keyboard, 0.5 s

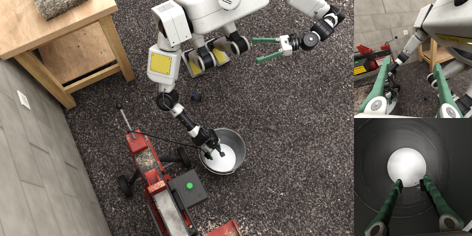R 113 2135 489, 13 98 -14, -67 -2 -75, 62. L 300 1508 854, -99 14 -8, -4 28 96, 124. Camera 2295, -5 95 32, 100 6 0

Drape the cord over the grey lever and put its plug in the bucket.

R> d12 r91 w27 k9 l9 z31
